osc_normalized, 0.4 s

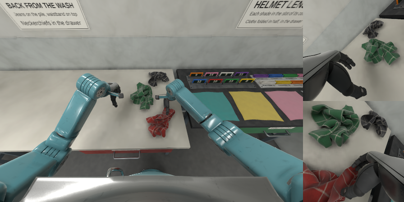R 501 -98 856, -38 0 -93, 93 -1 -38, 66, tips 15 6 124, 21 87 125, 4 87 125. L 479 186 993, 0 0 -100, -100 -4 0, 69, tips 15 -5 124, 21 -89 125, 4 -90 125. Base. Head 0 52. Camera 119 0 1434, 62 0 -79, 0 -100 0

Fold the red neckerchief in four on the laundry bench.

[0.000, 0.000, -0.020, 0.000, 0.000, 0.000, -0.38, 0.000, 0.000, 0.000, 0.000, 0.000, 0.000, 0.000, 0.000, 0.000, 0.000, 0.000, 0.000, 0.000, 0.000, 0.000, -0.45, 0.000, 0.000, 0.000, 0.000, 0.000, 0.000, 0.000, 0.000, 0.000, 0.000, 0.000, 0.000, 0.000, 0.000]
